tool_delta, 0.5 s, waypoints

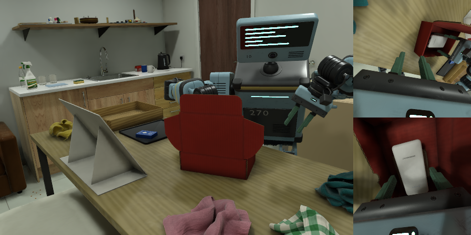R 119 407 984, 12 99 -5, -41 0 -91, 82. L 370 294 874, -46 87 20, -78 -50 37, 35. Base. Camera 475, -2 27 96, 100 6 0

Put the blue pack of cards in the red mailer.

R419488424500500501500 L500500500 B500500500
